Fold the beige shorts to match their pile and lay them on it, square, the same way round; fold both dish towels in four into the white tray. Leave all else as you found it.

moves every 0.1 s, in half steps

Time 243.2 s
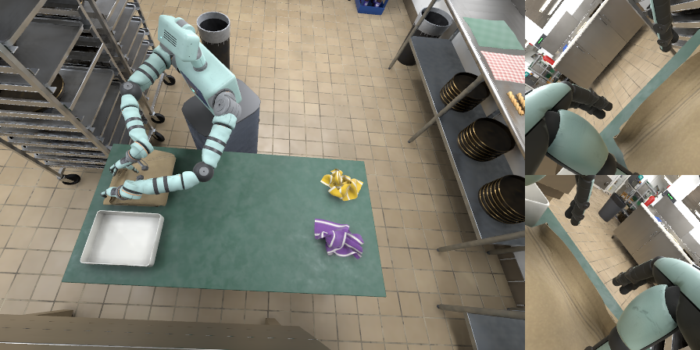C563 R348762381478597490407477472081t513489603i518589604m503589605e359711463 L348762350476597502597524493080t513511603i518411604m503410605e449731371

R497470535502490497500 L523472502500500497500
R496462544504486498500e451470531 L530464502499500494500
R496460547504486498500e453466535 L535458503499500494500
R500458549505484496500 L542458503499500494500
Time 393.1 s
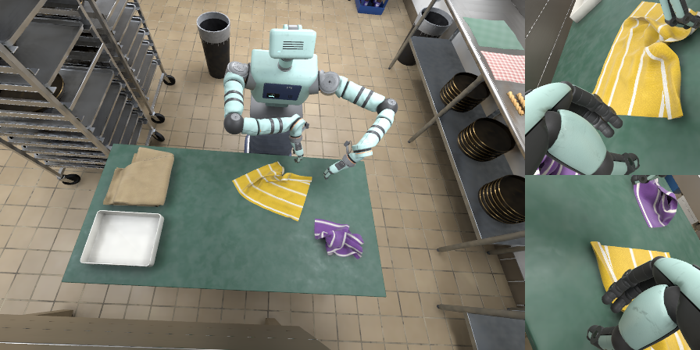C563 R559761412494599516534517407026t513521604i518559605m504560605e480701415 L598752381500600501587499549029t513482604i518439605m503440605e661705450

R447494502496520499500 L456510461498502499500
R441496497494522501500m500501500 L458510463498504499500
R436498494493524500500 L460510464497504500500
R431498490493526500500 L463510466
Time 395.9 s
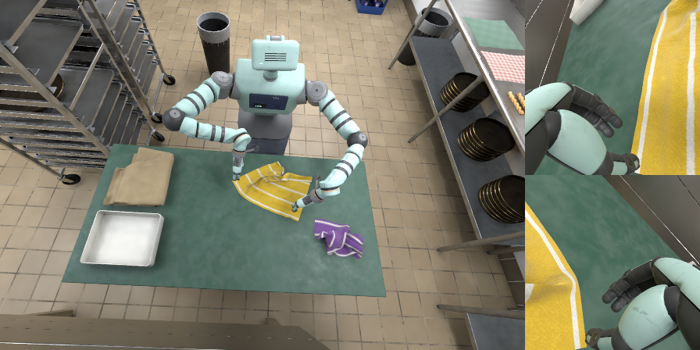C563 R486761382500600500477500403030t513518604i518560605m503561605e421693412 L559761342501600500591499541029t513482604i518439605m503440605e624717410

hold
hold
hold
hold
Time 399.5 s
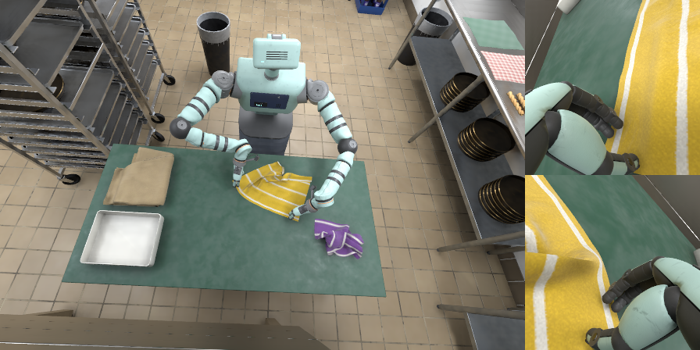C563 R485779380500600500471500404028t513519604i518559605m504559605e424706410 L558779337500600500592500540027t512481604i518441605m503441605e615728408

R499502502m500496500 L500502503t500495500i500506500m500505500
R500502503498500499500t500504500i500495500m500495500 L500502503499500502500t500495500m500505500
Li500504500m500505500
Rt500503500i500496500m500495500 Lt500496500i500505500m500505500
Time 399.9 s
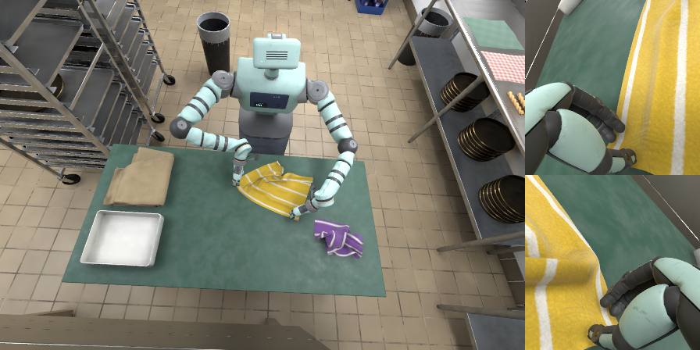C563 R485779381500600499471499404019t513523604i518554605m504554605e423707410 L558779337499600499592501540017t512476605i518446605m503447605e616728408

R500502500499500502500t500504500i500495500m500495500 L502500501500500503500t501496500i500505500m500505500
R500502500496500502500m500495500 Lt500495500i500505500m500505500
R499502502t500504500i500495500m500495500 L499502502498500503500t500495500i500506500m500505500
Rt500504500i500495500m500495500 L499502502t500495500i500506500m500505500
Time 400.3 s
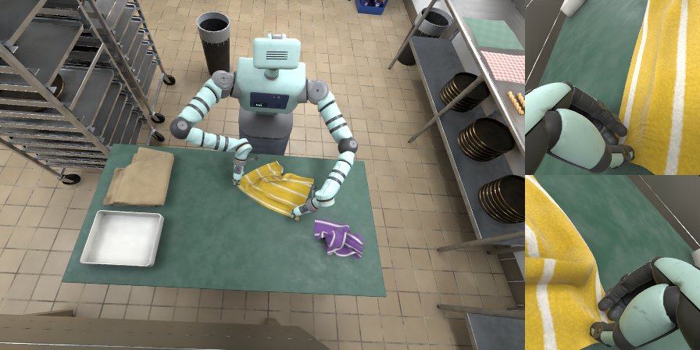C563 R485779381499600497471497404011t512526604i518549605m504549605e424707410 L558779337498600499592503540007t512472605i518452606m503453605e616729408

Rt500504500i500495500m500495500 Lt500495500i500506500m500505500
Rt500504500i500495500m500495500 Lt501495500i500507499m500505500
R499504502499500502500t500504500i500495500m500495500 Lt500494500i500507499m500505500
Rt500504501i500495500m500495500 Lt500494500i500507498m500506500
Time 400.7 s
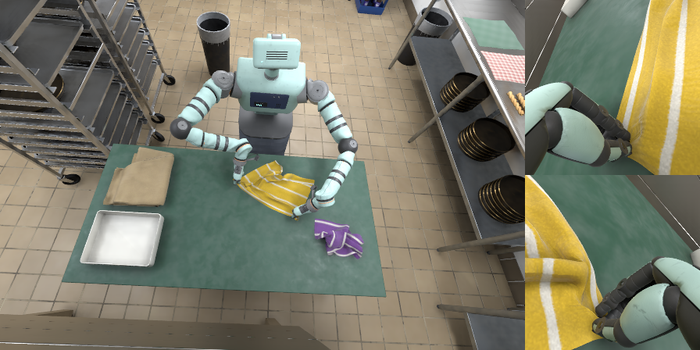C563 R485779381499600497471497404001t512530604i518543606m504543606e424707409 L558779337497600498592503540000t512467605i518458605m503458606e616729409

Rt500504500i500495499m500495500 Lt500494500
Rt500505500i500495499m500495500 Lt500493499
R498504499t500504499i500497499m500498499 Lt501492497i499505498m500503498
R499504502t501511497i499493498m500496498 Lt502485495i498509496m501505497
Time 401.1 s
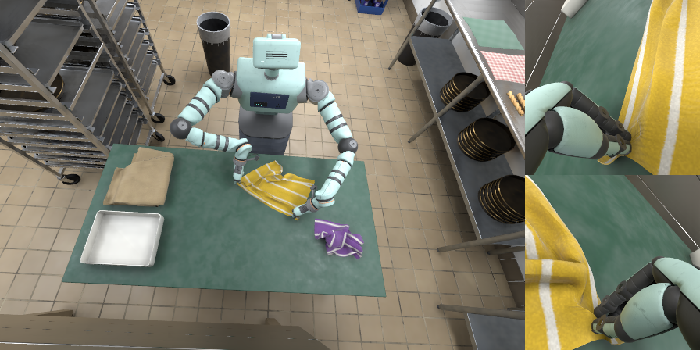C563 R485779380499600497471497404000t512530605i518541605m503541606e424707409 L558779337497600498592503540000t512466605i518459605m503461606e616729408

R499504502t502518493i498489495m501494496 Lt502479491i497514494m501507496
Rt503523491i498486494m501492496 Lt503478491i497515493m501507496
hold
Rt504519492 L499502502
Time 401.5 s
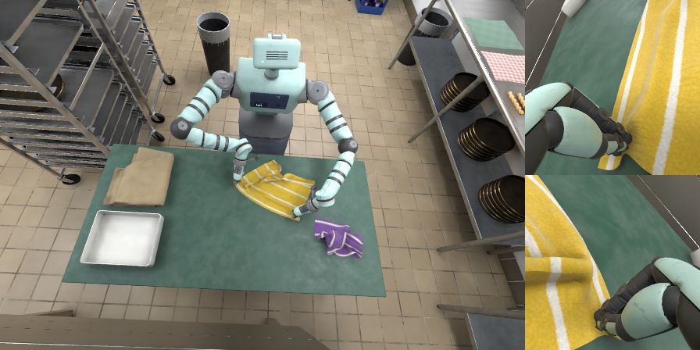C563 R485779380499600497471497404000t510534604i517537604m504538605e424707409 L558779337497600499592503540000t511462604i519462604m504463605e616729409

Ri499490495 Li497512494
hold
hold
R499488502498498499500 L498488503
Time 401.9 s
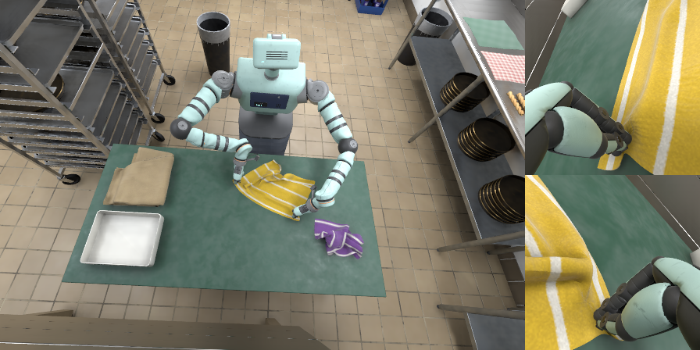C563 R485779380499600497471497404000t511535604i518537604m504538605e424707409 L558779337497600499592503540000t511461604i518461604m503463605e616729409

R500474500498496499500 L497476505
R500466500500496500500 L497464508500498503500
R500462503500496500500 L497458510
R499460504500492500500 L497458515500496500500
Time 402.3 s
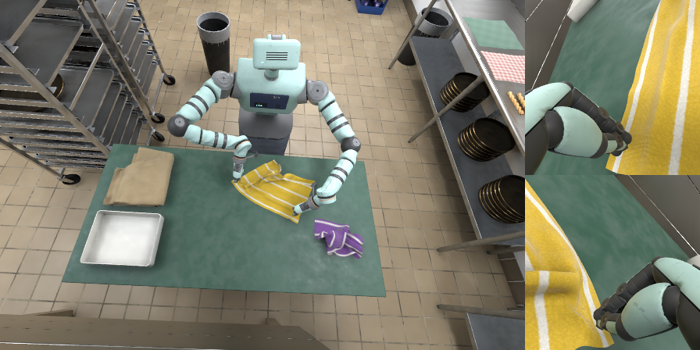C563 R485772380499600496475496403000t511535604i518537604m504539605e422703410 L558772339496600499591504541000t511461604i518461604m503463605e619726409

R498458503503488500500 L497458518501494498500t501502500i500497501m500496500
R497456505503486500500t503509497i499498499m500500499 L498458520502496497500
R495458507503484500500 L498456523502496497500
R494456508506484499500t503511496i499496498m500498498 L499454529502494497500t501496499i499504499m500499500
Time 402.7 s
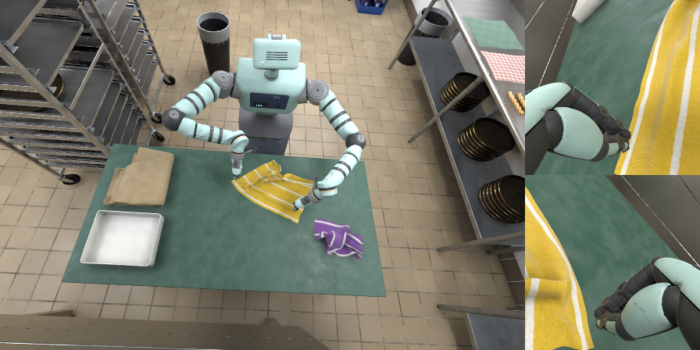C563 R485763381500600499486499401000t511535604i517540605m504540605e418697414 L557763343499600500590501544000t512463604i519457606m503460604e623720410

R494452513506484499500m500498498 L500452534502494497500i499505498
R492450514503482500500t502502499i501499500m499500500 L501452540502494497500t501498500i499503499
R490452515504482501500t501502499m499501500 L501452543502494497500t501500500i500501500m500498501
R488452516504482501500 L502450546502494497500
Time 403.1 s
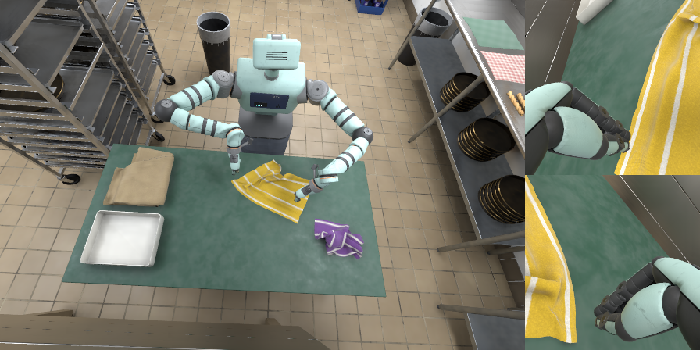C563 R483753384500600502499502400000t511535604i518541605m503541605e412691420 L558753352501600501587498549000t512463605i518457606m503460605e628713413

R490450517506480499500t501502499 L502450548503494495500
R489450519506480499500i500499499 L503450551503494495500t500500499
R490450520504480501500 L503450551503492495500
R492450519504480501500m500499500 L501448550502492497500t500499499
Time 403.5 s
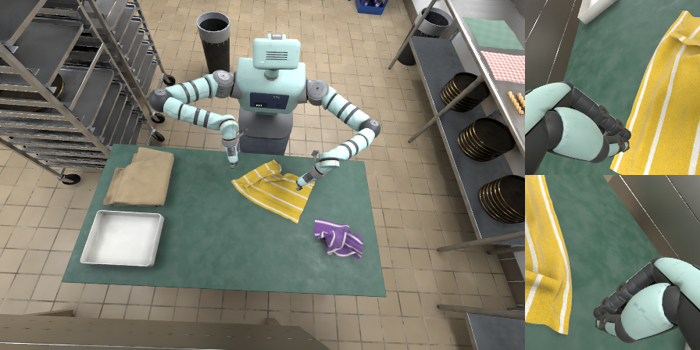C563 R480742388499600506515506401000t511534604i518540605m503541605e406685428 L558742363505600503584494554000t512463604i519457606m503459605e633704417

R493450520504482501500 L501450550504494498500t500498499i499503499m499500500
R493450520506482502500 L502450548505494496500t500497499
R495450521506480502500 L502450548505494496500
R495452521506480502500i500501500 L504452550503494495500i500503499
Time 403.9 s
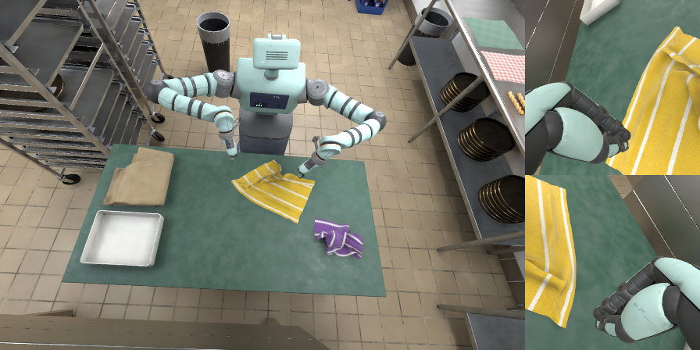C563 R479732392497600509529510405000t511534604i518539605m503541605e403680435 L559732373507600506581491558000t512462604i518457606m503459605e636696422

R497454522503480502500t501502499 L504454550503494495500
R497454525503482502500 L504454550504496498500t501498499m501500500
R499456526506482502500 L504454550504496498500
R499458526506482502500 L504456550503494495500
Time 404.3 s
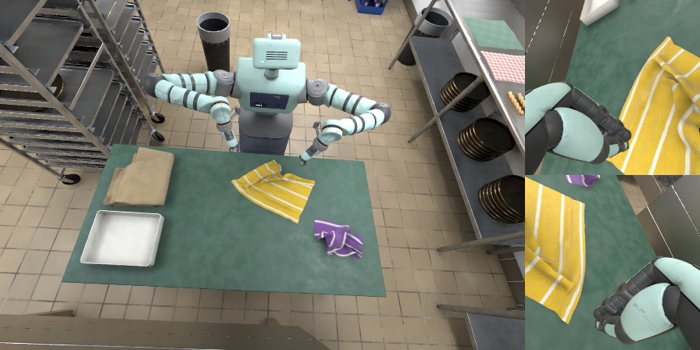C563 R478722397494599512543513410000t511533604i518539604m503540605e401677440 L560722384510599508579488561000t512463603i519457606m503460605e639689427

R499460526503482502500i501502501 L504460547503494495500t500498499i499502499
R499460526503482502500 L504462547504496498500
R500462524506484502500 L504462547504496498500
R501464526504486501500 L503464544502496497500i500502499
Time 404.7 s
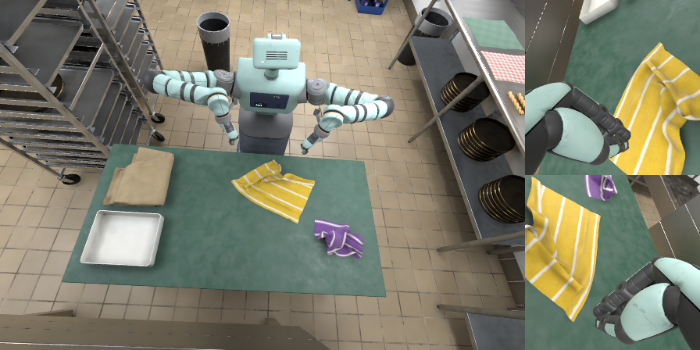C563 R478714403491599514554516417000t512534603i519541605m503540605e401674443 L561714394512599510576484563000t512463603i519457606m503460605e640683431

R501468526503486502500 L504466540502496497500
R500470524503486502500 L504468540504496498500
R501472523504486501500i499499499 L505470538504496498500
R500474520503488502500t500502499 L503474537502496497500t500499499m499499500
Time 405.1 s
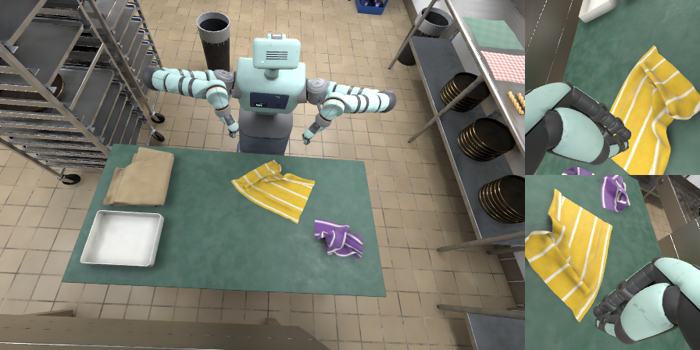C563 R478708408488598515562519424000t512534603i519541605m503541605e400673445 L562708402513598512574482565000t512463603i519457605m503460605e641679435

R500476520502490501500 L503476534502496497500
R502478518502490501500t501503500 L504478530
R501480516502490501500 L501482526501498498500
R500488510 L501488516
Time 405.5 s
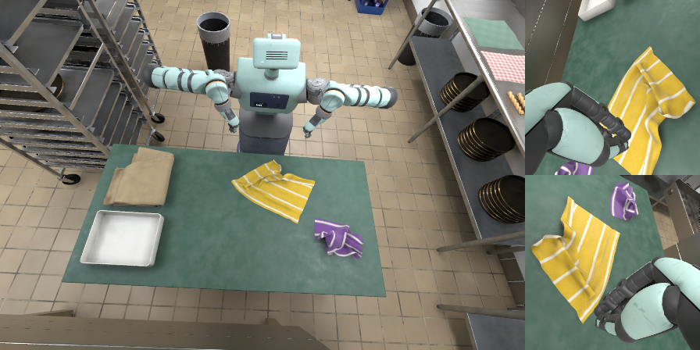C563 R478704411486598515567520429000t512535604i518542605m503541605e401671446 L562704408515598513572480567000t512463603i519457605m503459604e641676438

hold
hold
Lm501500501
hold
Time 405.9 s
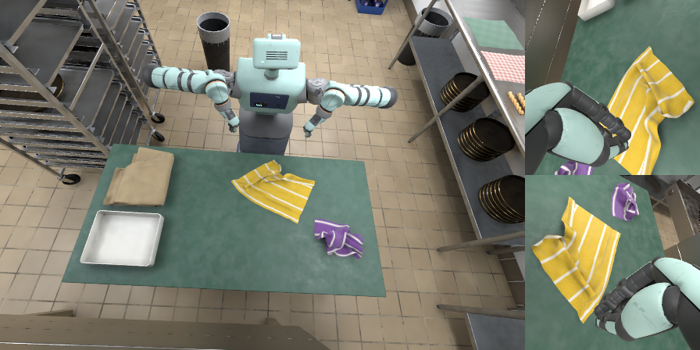C563 R478704411486598515567520429000t512535604i519542605m503541605e401671446 L562704408515598514572480567000t512463603i519457605m503459605e641676438

hold
L500498503
hold
L500498503
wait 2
B502500495
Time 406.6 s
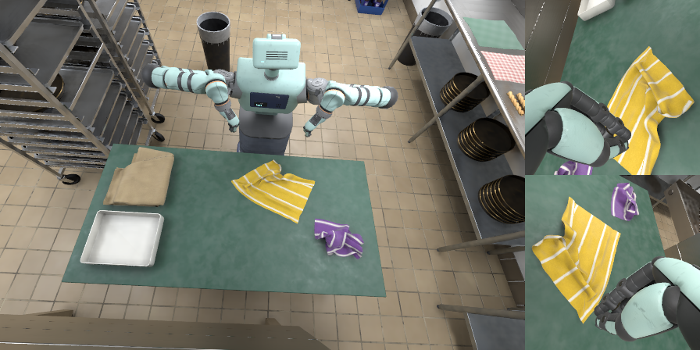C563 R478704411486598515567520429000t512535604i519542605m503541605e401671446 L562704408515598514572480567000t512463603i519457605m504459605e641676438

B505500481
B509501466
B511501460
B509500467
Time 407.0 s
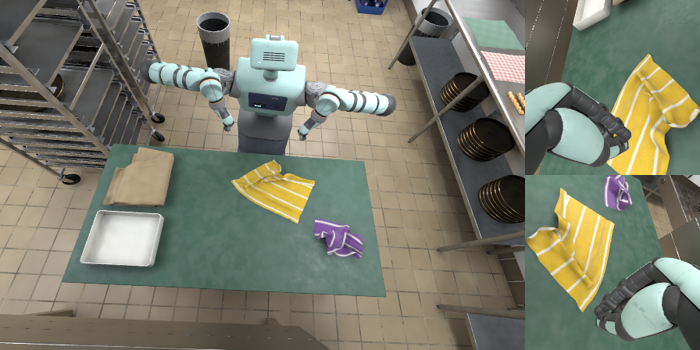C563 R471704412487598516560520423000t512535604i519542605m503541605e397671453 L555704402516598512577480560000t512463603i519457605m504459605e636676424

B505500483
R500494510500500500500 L501494508500500500500m500500499
Ri499498499e502496501 L505494511
hold
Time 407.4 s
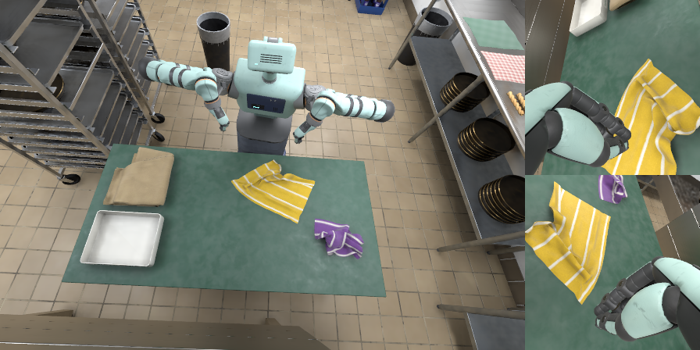C563 R468704412488598517558521421000t512535604i518542605m503541605e396671456 L552704400516598512579480558000t512463603i519457605m504459604e634676420

hold
R500500497
hold
hold
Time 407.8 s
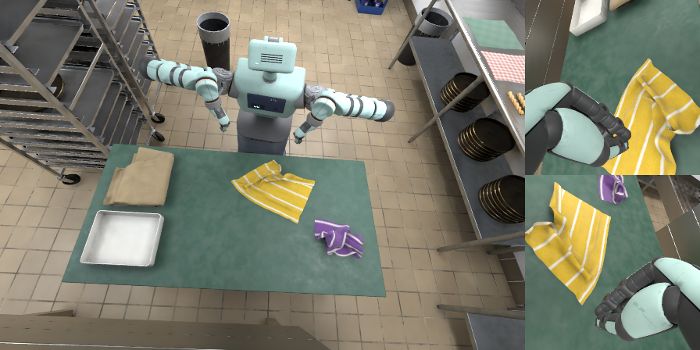C563 R469704412488598517558521421000t512535604i518542605m503541605e396671456 L552704399516598513579480558000t512463603i519457605m504459604e633676420

hold
R505506493498500499500 L504506491499506502500
R508518481t501497500i500503501m500504500 L503518475499510502500t500504501i500497501m500496501
R511524474497500498500t500488501i501513502m499514501 L506524465499514504500t499515501i501487502m500488501
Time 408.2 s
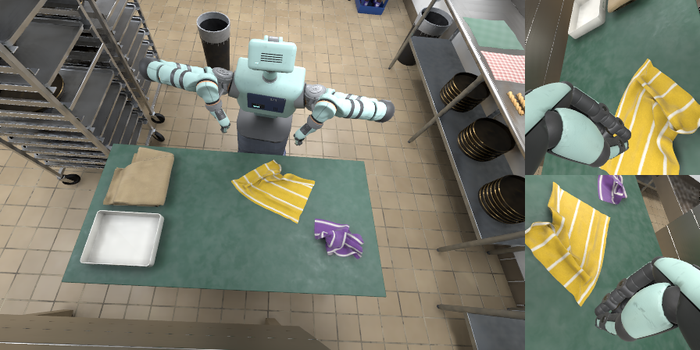C563 R470706410489598517558520421000t512535604i518543605m503541605e396671454 L552706397516598511581480555000t512463603i519457605m503459604e634678419

R512528469t501481501i501520501m500519502 L505526462499516504500t499523501i500480501m500478502
R514530470495498497500t500482500i500517500m501518500 L506530460498518503500t500520500i499482500m500484500
R514532470493498495500i500512499m501512499 L505534459497520505500i499488499m500487500
R514536470t500495500i499505499 L504536456498520506500t501505500
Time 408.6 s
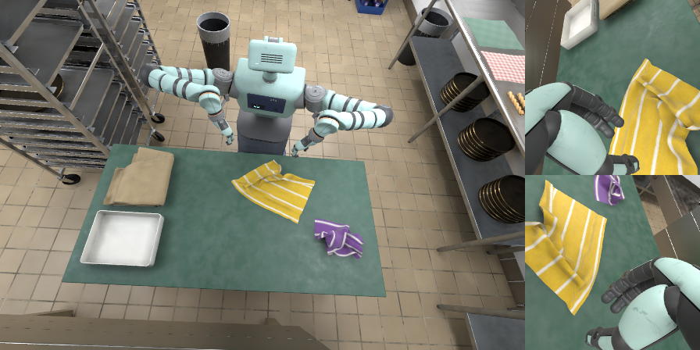C563 R473713403491599514559516421032t512517604i518561606m503561606e397674449 L554713387514599509589484543033t512485604i519437606m503440605e635683418

R515540469495500497500 L505540452498522506500i499498499m500497500
R516544464493500495500 L507544449498522506500
R516548464492500497500 L506546450498524506500
R513550468492498497500 L504550449495526507500t500499501i500501500
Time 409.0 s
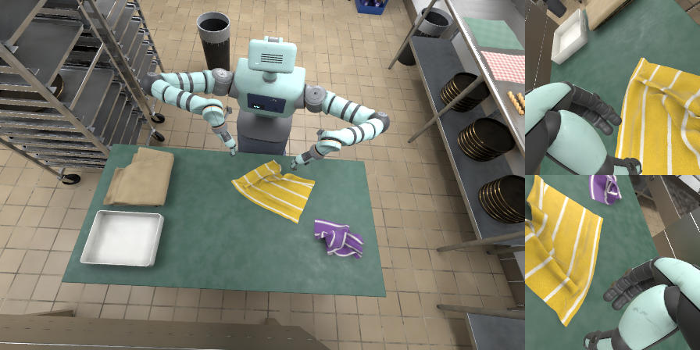C563 R476724394493599510560512421036t512515605i518563605m503564605e398679441 L555723376510599506596488527037t512486604i518436605m503437605e634691414

R512552469493498495500 L503552448495526507500i500501500
R514554470493500495500 L504554449497526508500
R513556472493500495500 L504556449497526508500
R512558477493498495500 L503556448495526507500
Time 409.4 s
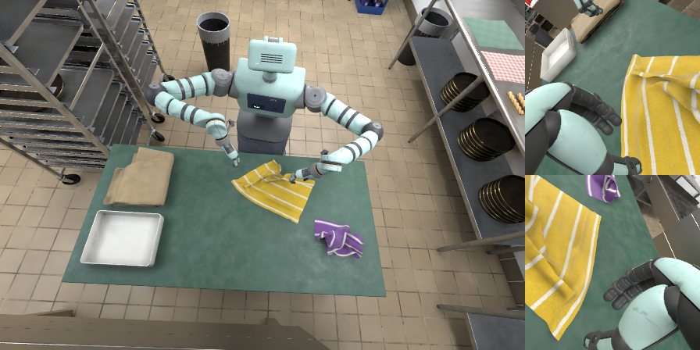C563 R479736387496600506561507421036t512515605i518563605m503564605e400687435 L556736363505600503600495507036t512485605i518436605m503437605e631701408

R511558478493498495500 L502556450497528505500
R510556480492500494500 L501556454498528506500
R507556483493500495500 L500558456497526505500
R506556487494500498500 L499556457497524505500
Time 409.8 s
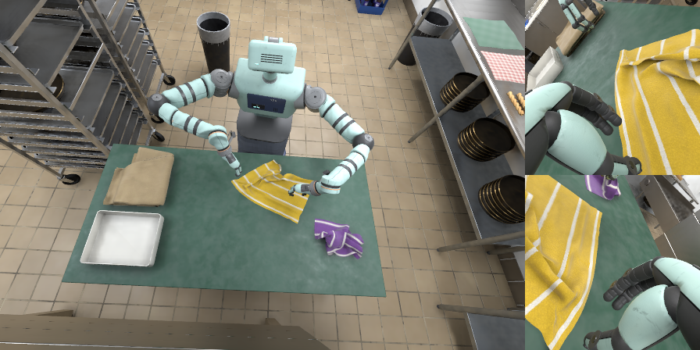C563 R482750382500600501562501421036t512515605i518563605m503564605e400697431 L556750352501600501599499486036t512485605i518436605m503437605e624711402

R507556490 L500554458498522503500
R507554490 L499552463497520500500
R504552491 L498552464497518498500
R505550493 L498550469498518499500
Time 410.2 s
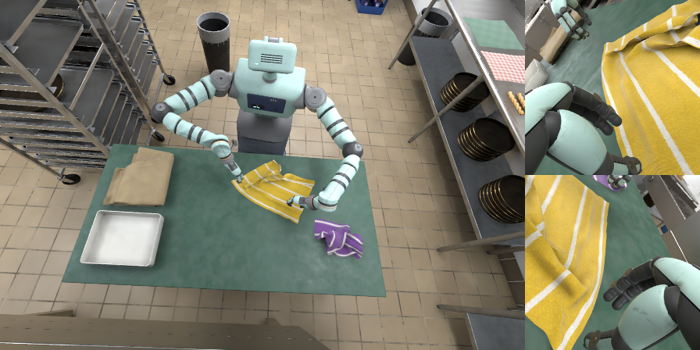C563 R483762379500600500562500421036t512515605i518563605m503564605e402706428 L556763343499600500596501471036t512485605i518436605m503437605e614719396

R503548495e510530490 L497546473498516499500
R502544497 L496542475498514499500
R503540500 L499538477498514499500
R503536500 L498534482498512499500
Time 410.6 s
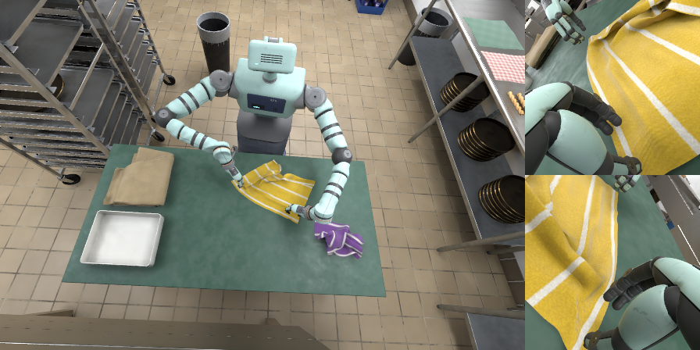C563 R484773378500600500562500421036t512515605i518563605m503564605e404712427 L555773337499600501591501459036t512485605i518436605m503437605e603724391

R503528500 L498528486498510499500
R502516501 L497514493498506499500
hold
L500496503
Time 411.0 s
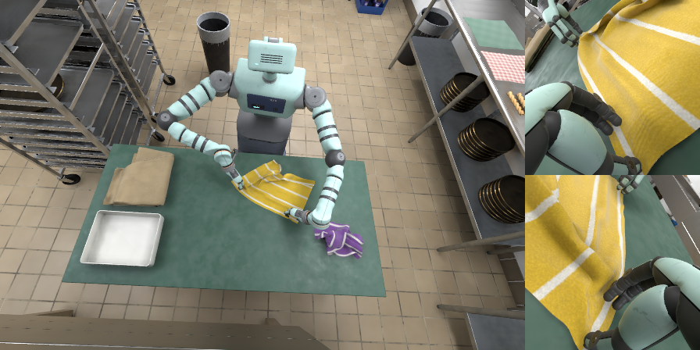C563 R484778377500600500562500421036t512515605i518563605m503564605e404716427 L555778334500600500589500455036t512485605i518436605m503437605e597725389

hold
hold
R499500502 L500498503
R499502502 L500500503
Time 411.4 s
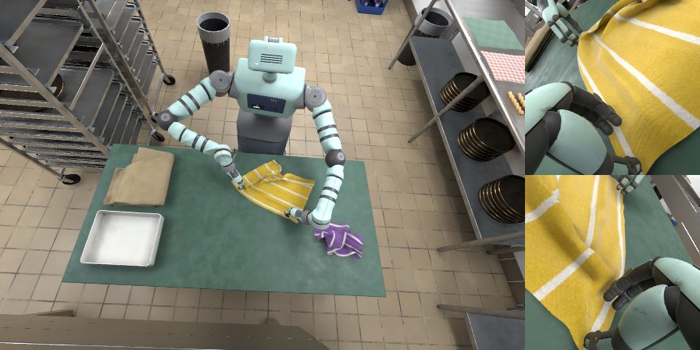C563 R484778377500600499562500421036t512515605i518563605m503564605e404716427 L555778334500600500589500455036t512485605i518436605m503437605e597726389

R500502503 L499502504
R500502503 L499502504
R500502503
R500502503 L500500503
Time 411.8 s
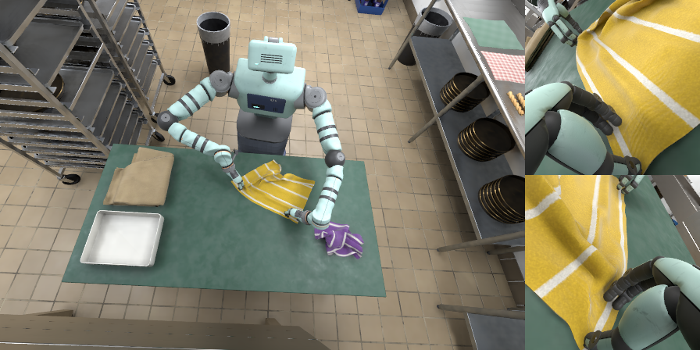C563 R484779377500600499562500421036t512515605i518563605m503564605e404717427 L555779334500600500589500455036t512485605i518436605m503437605e597726390

R500502503 L500502503
R500502503 L499502504
R499502502t501500500 L499502504
hold
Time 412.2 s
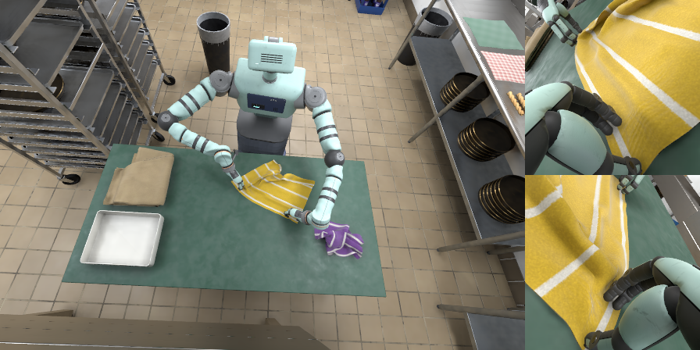C563 R484779378500600499562500421036t512515605i518563605m503564605e404717427 L555779334500600500589500455036t512486605i518436605m503437605e596726390

L500502503t501499499
R502502501
Lm500499500
Lt501499500
Rt501503500i500497500m500498500 Lt500497500i500503500m500502500
R501502498t501506500i500495500m500495500 L499502504t500496500i500505500m500504500
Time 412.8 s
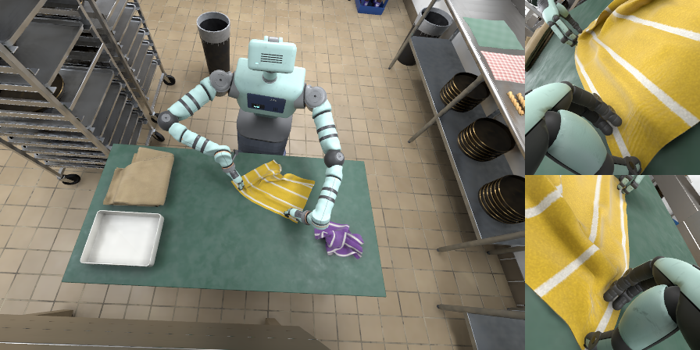C563 R484779378500600500562500421036t512515605i518563605m503564605e405717427 L555779334500600500589500455035t513485604i518437605m503437605e596726389

R502502497 L497502505500500500500t500496500
R505502496498500499500i500495500m500495500 L497502505t500496500i500505500m500504500
R505502496t500505500i500495500m500495500 L497502505502500501500t500496500i500505500m500504500
R503502495497500498500t500505500 L497502505i500505500m500504500
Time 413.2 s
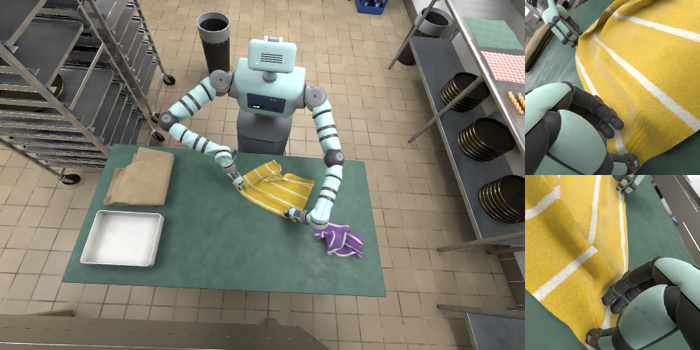C563 R485779377500600499562500421026t512519605i518557605m503557605e405717426 L554779335499600500589501455026t512481604i518443605m503442605e596727390

R503502495t501506500i500495500m500495500 L497504505500500503500t500496500i500505500m500504500
R502502497497500498500t501506500i500495500m500495500 L497502505502500504500i500505500m500504500
R503502495495500497500t501506500i500495500 L495502504502500504500t500496500i500505500m500504500
R503502495496500495500t500506500i500495500m500495500 L495502504502500504500t501496500i500505500m500504500
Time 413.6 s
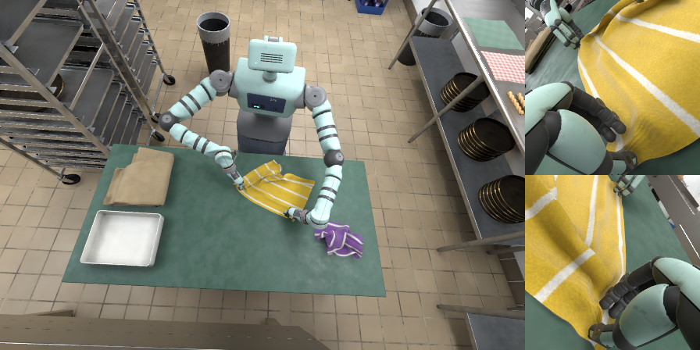C563 R486779376502600497562497421015t512524605i518551605m503552605e405718426 L553779335497600501589503455018t512479604i518448605m503447605e596727390

R502502497496500495500t500506500i500495500m500495500 L495502507504500505500t500496500i500506500m500504500
R501502498495500497500t500506500i500495500m500495500 L497502505504500505500t500496500i500506500m500504500
R501502498t500506500i500494500m500495500 L498502503502500504500t500496500i500506500m500504500
Rt500506500i500494500m500495500 L498502503t501496500i500506499m500505500
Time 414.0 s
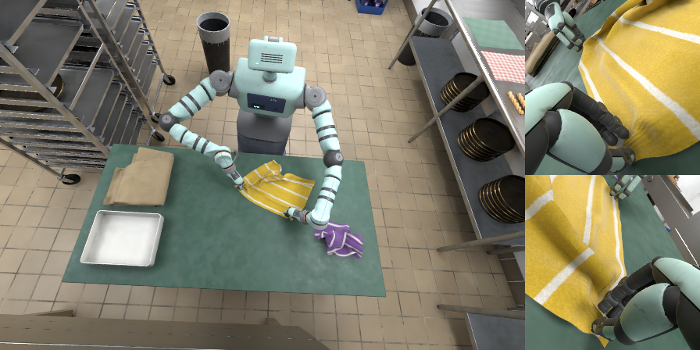C563 R486779375504600495562493421004t512530605i518546606m503546605e405719427 L552779336495600503589506455009t512475604i518454606m503451605e596728390

R500502500498500499500t500506500i500494499m500495500 Lt501496500i500506498m500505500
Rt500507499i500493498m500495500 Lt501496500i500506498m500505500
Rt501503499i500493498m500494500 Lt500496500m500505500
Rt501509497i499494498m500498498 Lt500496500i500502500m500505500
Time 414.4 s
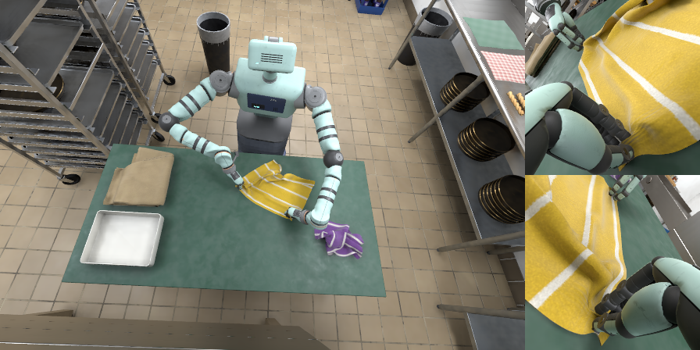C563 R486779375504600494562493422000t512531606i519544606m503542606e405720427 L552779336494600503589506455001t512472604i518460605m503457605e596728390

R500502500t502517494i498490496m500496497 Lt501500500m500505500
Rt503524491i498486494m501494496 Lt501494499m500502499
Rt503525490i498486493m501493496 L500500503t501486496i498508497m500505498
Lt502479492i498512494m501506496
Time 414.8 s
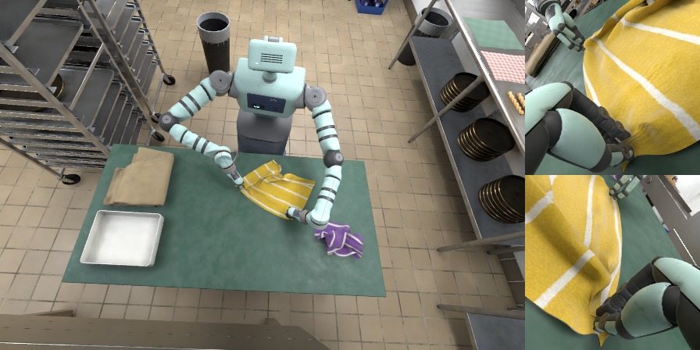C563 R486779375505600494562493422000t511532605i516543606m504542605e405720427 L552779336494600503589506455000t513471605i518459605m503460605e596728390

Lt502479492i498513494m501506497
hold
Ri497487494
hold
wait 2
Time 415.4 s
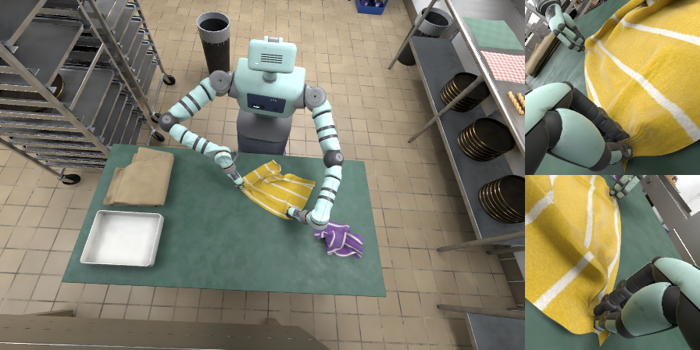C563 R486779374505600494562493422000t512533605i519541605m504543605e405720427 L552779336494600503589507455000t512470604i517459605m504461605e596728390

R500494503 L499494504
R500488503 L499486504
R499480502500498500500 L499478504500498503500
R500476503 L501474506
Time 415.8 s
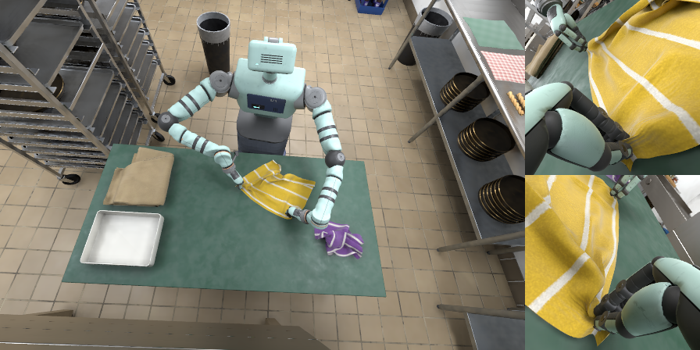C563 R486776374504600494562493422000t512533605i519541605m504543605e404718427 L552776336493600503589508456000t512470604i517459605m504461605e597727390

R502478504500498500500 L501476508500498500500
R500482503 L501482506500498500500
R499488502 L500490503
hold
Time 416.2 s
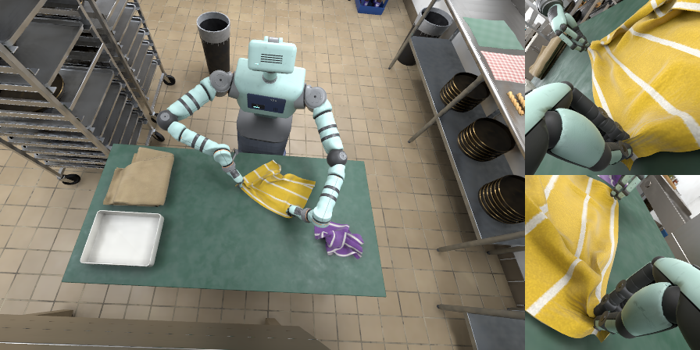C563 R486774375505600494563493422000t512533605i519541605m504543605e404716427 L552774336493600503590508456000t512470604i517459605m504461605e599726390

hold
L499496504
hold
hold
hold
